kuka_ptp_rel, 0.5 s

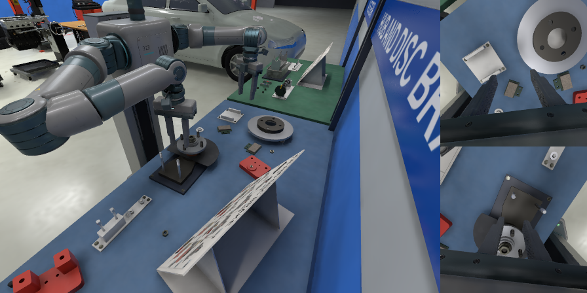R joints 82 58 -76 134 -87 98 149, 438 -271 160, 0 0 -100, -96 -30 0, 40. L joints 89 45 -81 123 -86 97 -34, 500 200 181, 0 0 -100, 92 -38 0, 71. Torso joints 681. Base. Camera 838 -722 607, -36 70 -62, 88 48 2

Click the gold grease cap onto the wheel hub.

R: PTP_REL {A1 -4.62, A2 13.75, A3 1.47, A4 -12.23, A5 -2.66, A6 -3.40, A7 -0.43}
R: GRIP(71.1)
L: PTP_REL {A1 -0.02, A2 -0.04, A3 -0.02, A4 -0.10, A5 -0.02, A6 -0.01, A7 -0.06}
